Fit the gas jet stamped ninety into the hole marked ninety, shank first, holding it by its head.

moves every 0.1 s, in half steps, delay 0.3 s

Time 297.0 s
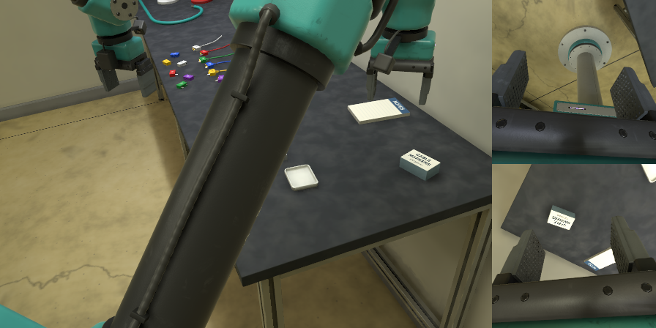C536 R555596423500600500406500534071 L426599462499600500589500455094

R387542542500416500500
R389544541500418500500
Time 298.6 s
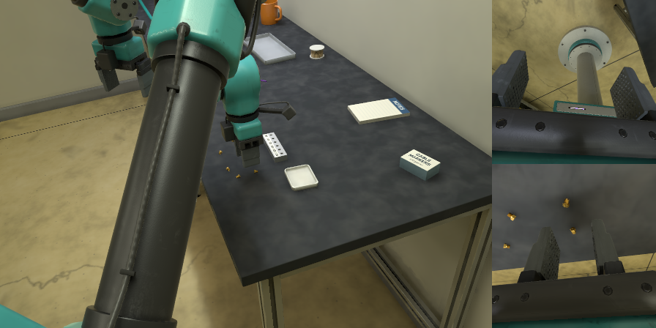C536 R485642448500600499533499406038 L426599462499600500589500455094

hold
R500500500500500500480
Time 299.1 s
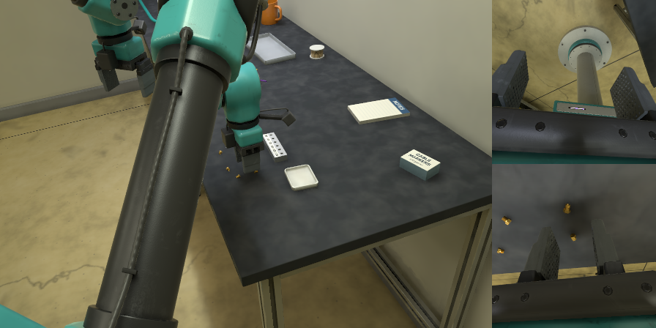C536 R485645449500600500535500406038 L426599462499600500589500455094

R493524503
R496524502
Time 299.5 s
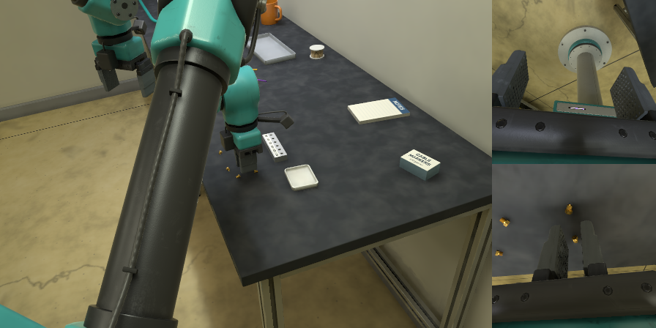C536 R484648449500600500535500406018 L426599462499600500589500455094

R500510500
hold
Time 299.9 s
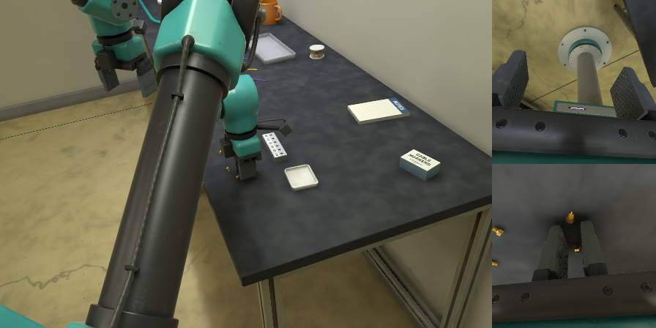C536 R483652449500600500535500406018 L426599462499600500589500455094

hold
R498500501500500500497
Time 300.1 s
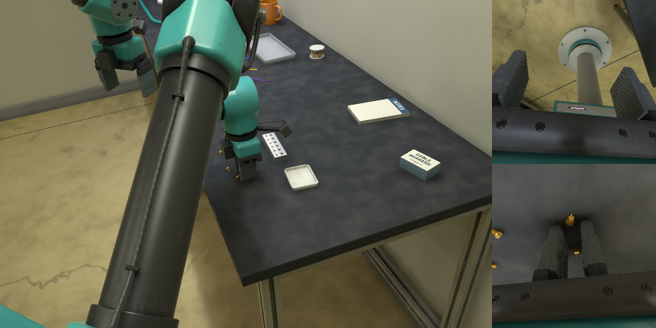C536 R483653449500600500535500406018 L426599462499600500589500455094

hold
R500500500
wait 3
R500500500500500500497
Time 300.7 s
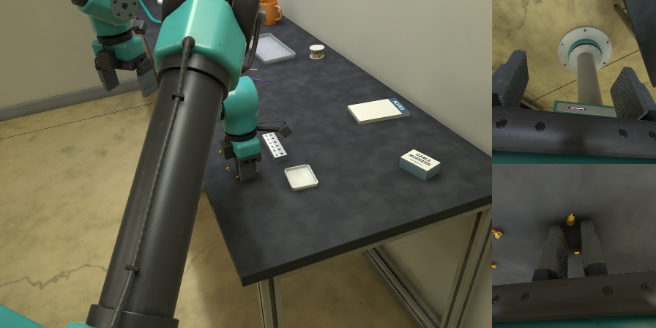C536 R483653449500600500535500406018 L426599462499600500589500455094

hold
R500500500500500500497
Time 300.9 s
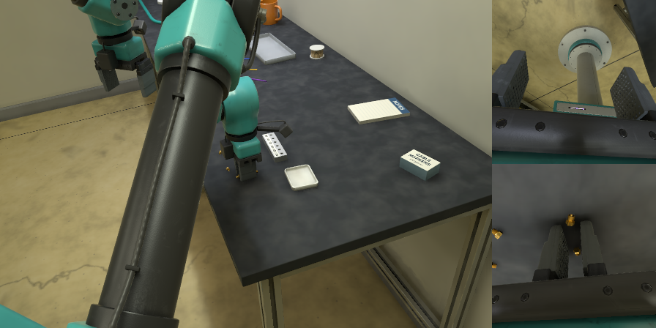C536 R483653449500600500535500406015 L426599462499600500589500455094

hold
R500500500500500500497
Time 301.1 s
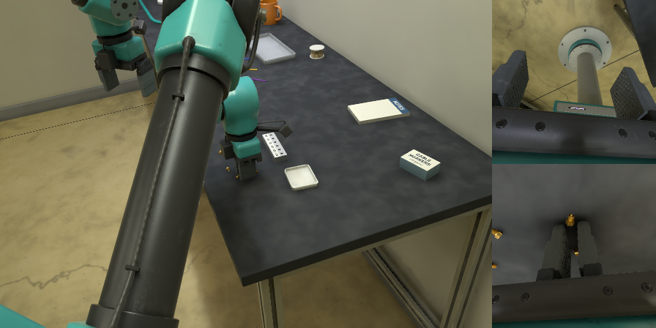C536 R483653449500600500535500406012 L426599462499600500589500455094

hold
hold
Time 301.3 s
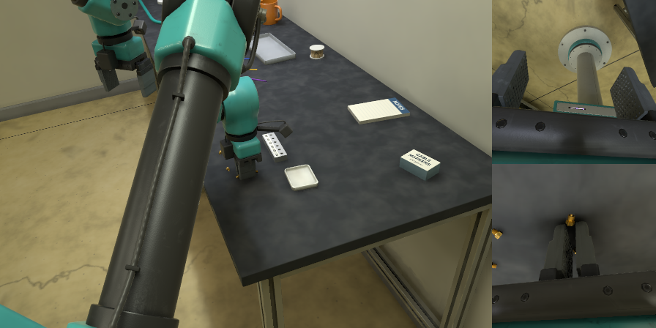C536 R483653449500600500535500406008 L426599462499600500589500455094

hold
R500498500
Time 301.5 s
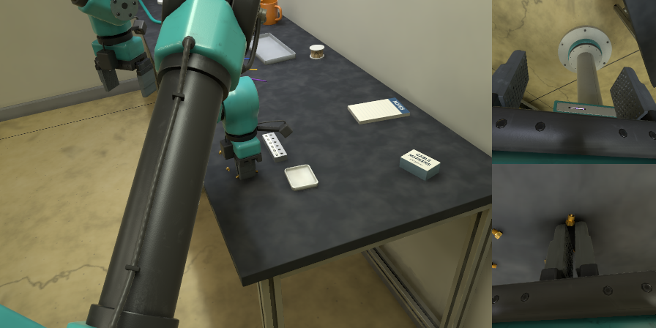C536 R483653449500600500535500406007 L426599462499600500589500455094

R498494501502500499500
R498486501
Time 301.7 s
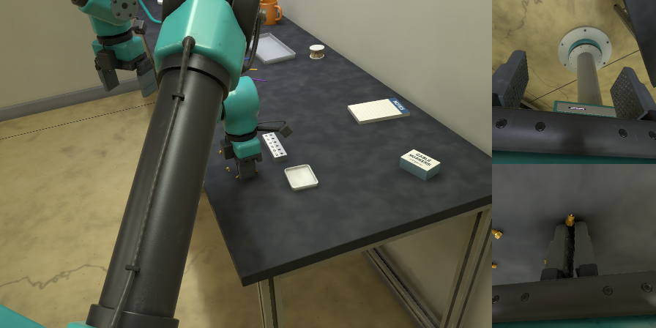C536 R483653449500600500535500406007 L426599462499600500589500455094

R501476506503498492500
R505466515504496485500
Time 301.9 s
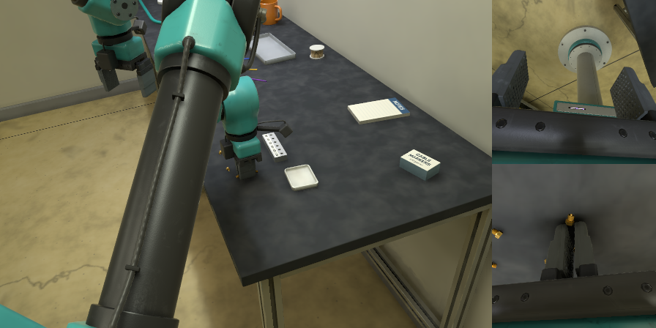C536 R483653449500600500535500406007 L426599462499600500589500455094

R514462529504492476500
R523464540503490465500
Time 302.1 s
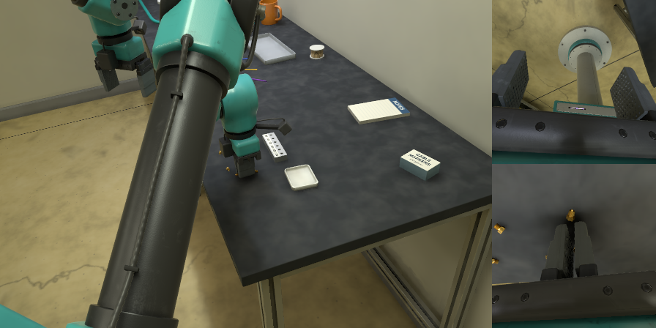C536 R483651450501600501535500406007 L426599462499600500589500455094

R528468549506490457500
R534470557509492454500
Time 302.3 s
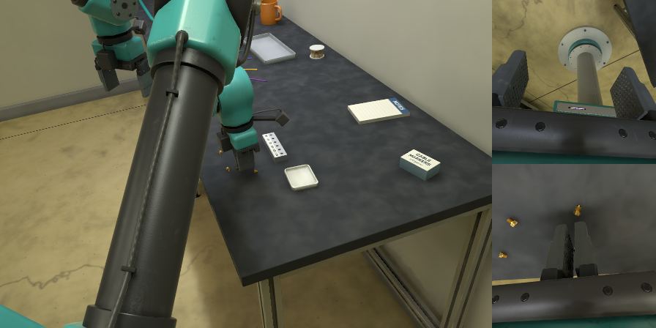C536 R484647452508600503537499407007 L426599462499600500589500455094

R535476561513492452500
R534484563515494453500
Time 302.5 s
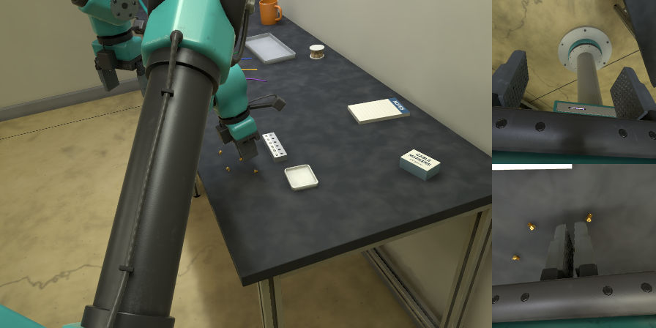C536 R486643457522597505540495409007 L426599462499600500589500455094

R533490562520494453500
R533494560523494454500
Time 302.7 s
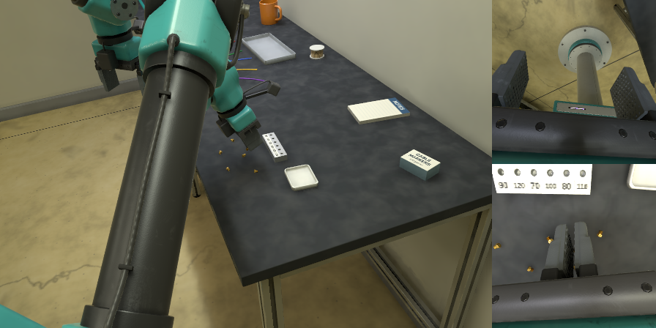C536 R490639463539592509542491410007 L426599462499600500589500455094

R531498556526494457500
R527504552527492459500
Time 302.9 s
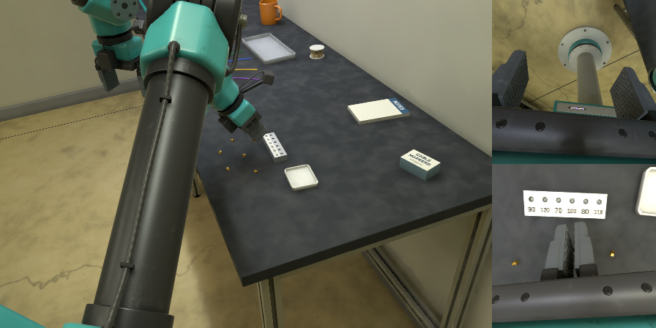C536 R494638470554583516542489410007 L426599462499600500589500455094

R520510542526488461500
R515514533527486463500
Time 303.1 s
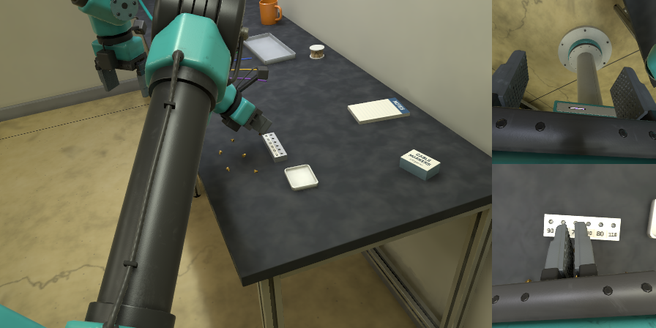C536 R497637477567570524543490410007 L426599462499600500589500455094

R511514519526486470500
R505514511525486477500
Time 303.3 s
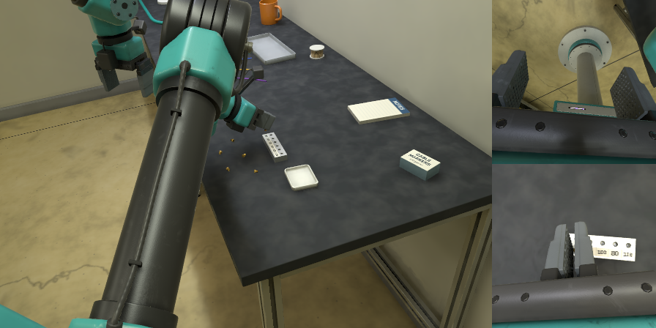C536 R500637482576557533544493411007 L426599462499600500589500455094

R502510504517488485500
R498508501509490491500
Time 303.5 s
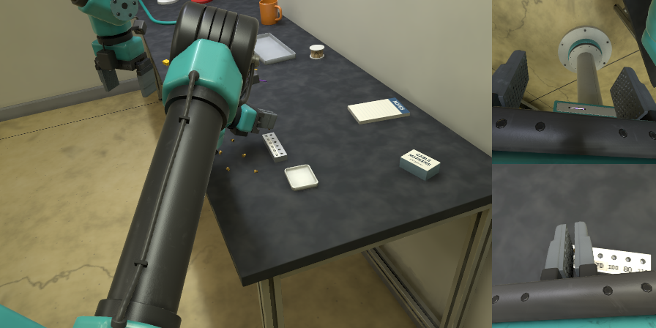C536 R501639485580543542548495413007 L426599462499600500589500455094

R500506500505494496500
hold
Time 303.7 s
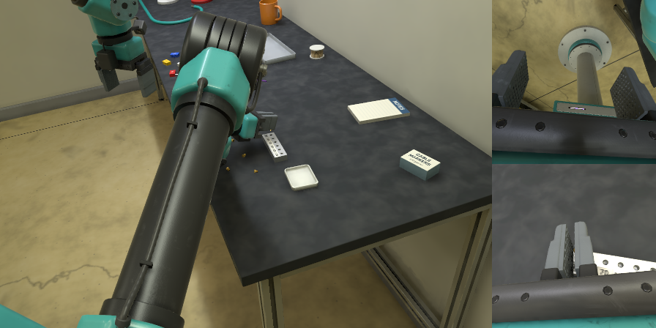C536 R501640486580532550553499415007 L426599462499600500589500455094

hold
hold
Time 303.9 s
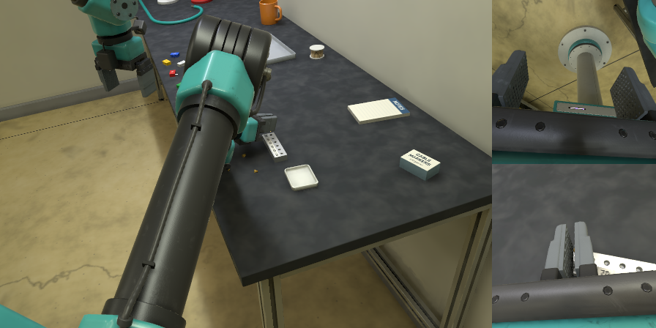C536 R501641486580530552555500416007 L426599462499600500589500455094

R500502500
R499504503
R499506503
R498508501
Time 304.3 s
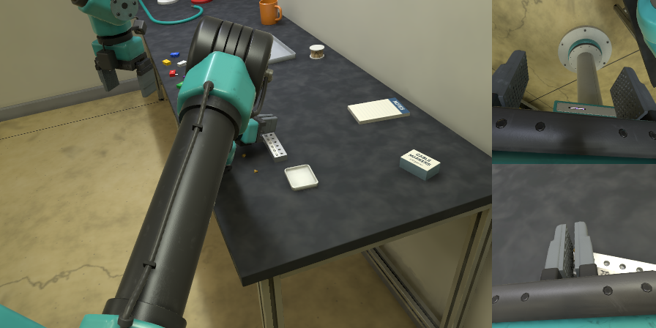C536 R501641486580530553555500417007 L426599462499600500589500455094

R500508500
R500506500
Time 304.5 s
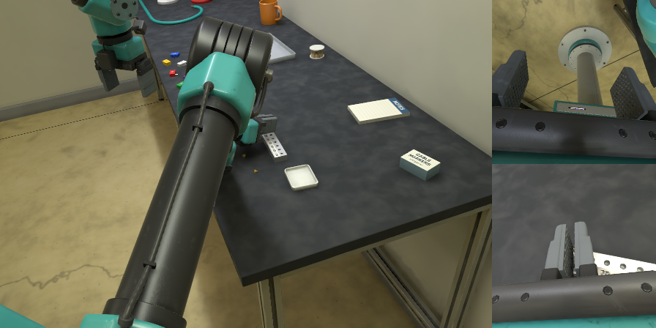C536 R501641487580530553555500417007 L426599462499600500589500455094

hold
hold
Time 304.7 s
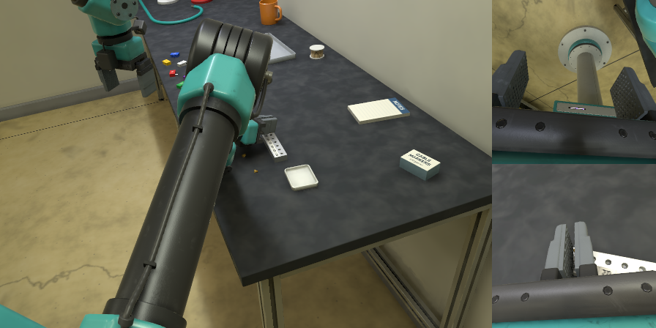C536 R501642487580530553555500417007 L426599462499600500589500455094

hold
hold
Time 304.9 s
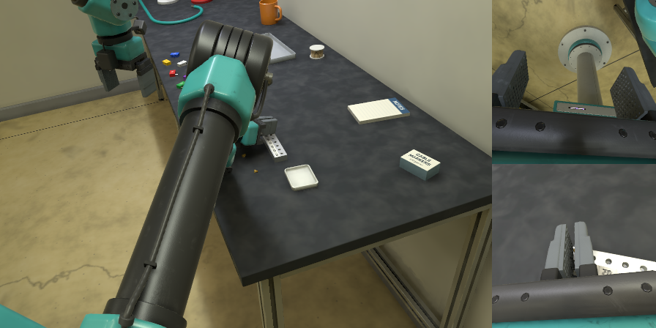C536 R501643487580529553555500417007 L426599462499600500589500455094

R500502500
hold
R499504498
R499504498
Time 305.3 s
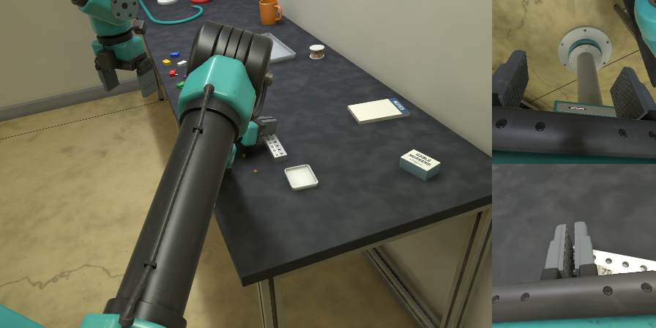C536 R501643487580530553555500417007 L426599462499600500589500455094

R500506500
hold
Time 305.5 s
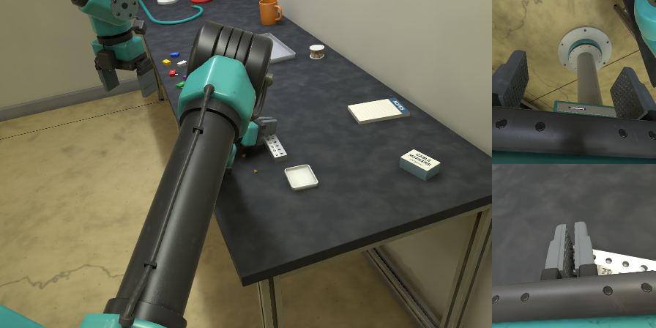C536 R501643486580529553555500417007 L426599462499600500589500455094

R500506500
hold
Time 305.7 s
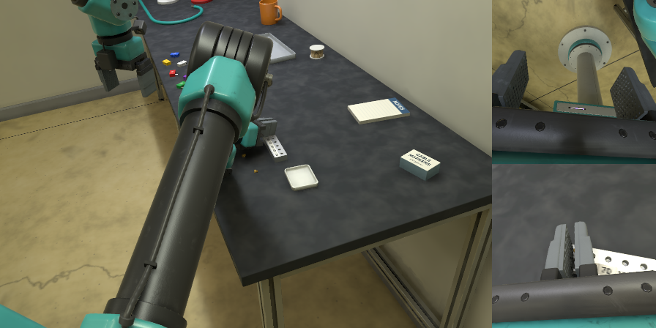C536 R501643486580529553555500417007 L426599462499600500589500455094

hold
hold
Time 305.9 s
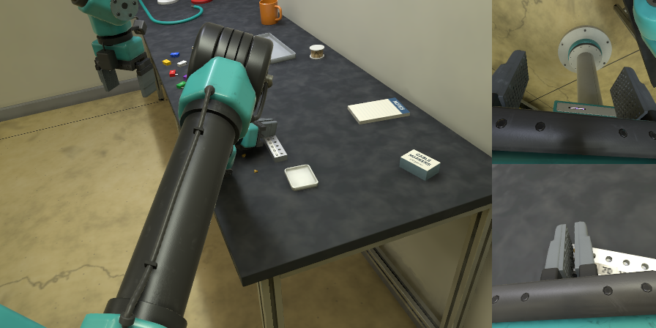C536 R501644486580529553555500417007 L426599462499600500589500455094

R500500500500502500517
hold
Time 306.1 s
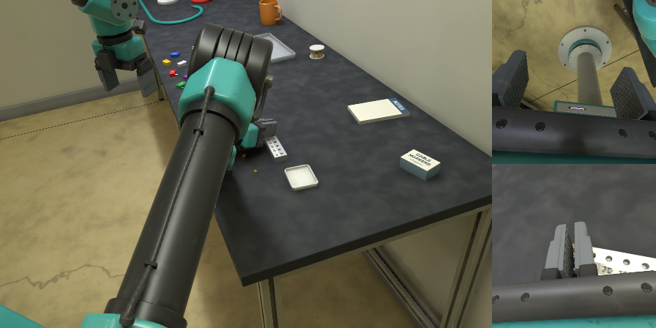C536 R501644486580529553555500417007 L426599462499600500589500455094

hold
hold
hold
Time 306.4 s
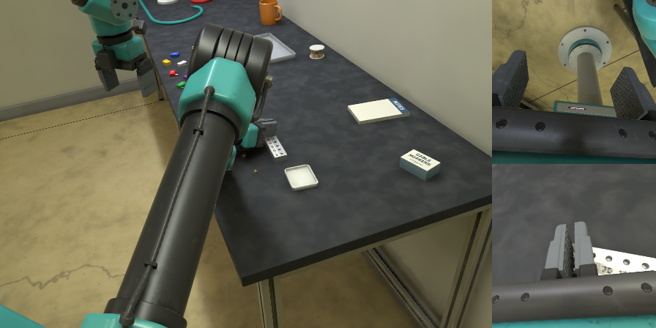C536 R501644486580529552555500416010 L426599462499600500589500455094

hold
hold
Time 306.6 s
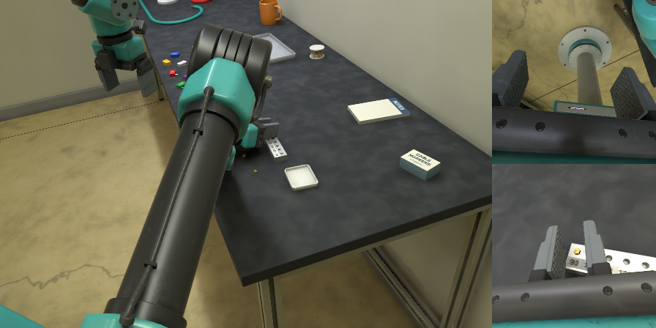C536 R501644486580529552555500416024 L426599462499600500589500455094

hold
R500490500
R500474500
R500454500
R500442500
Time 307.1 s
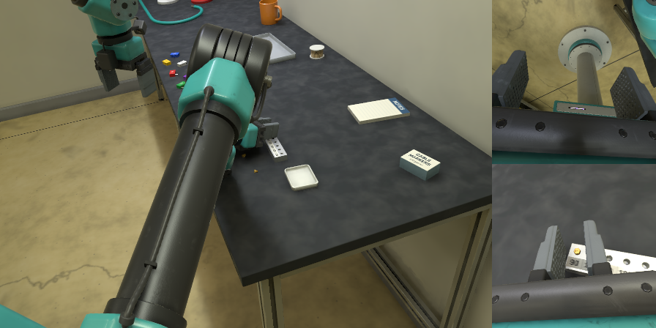C536 R501644486580529552555500416024 L426599462499600500589500455094

R500432500
R500430500
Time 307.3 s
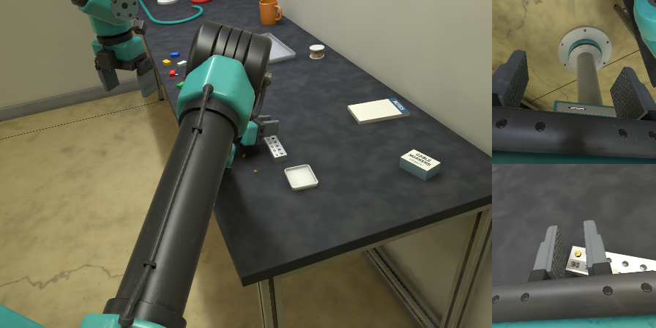C536 R501641486580529552555500416024 L426599462499600500589500455094

R500442500
R500458500
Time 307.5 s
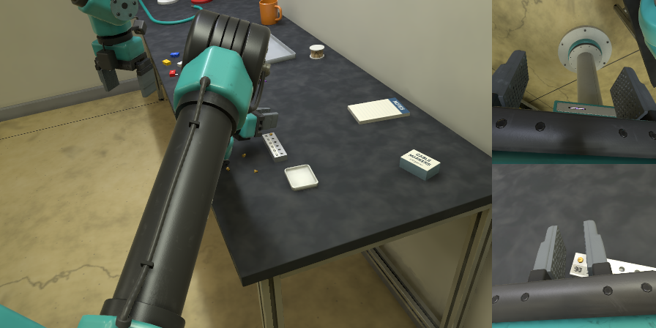C536 R501635486580529552555500416024 L426599462499600500589500455094

R500478500
hold
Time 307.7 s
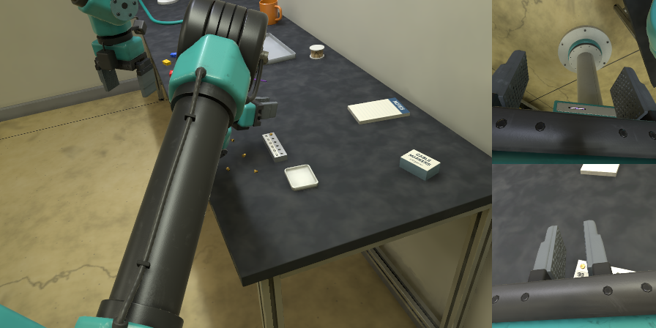C536 R501628486580529552555500416024 L426599462499600500589500455094

hold
hold
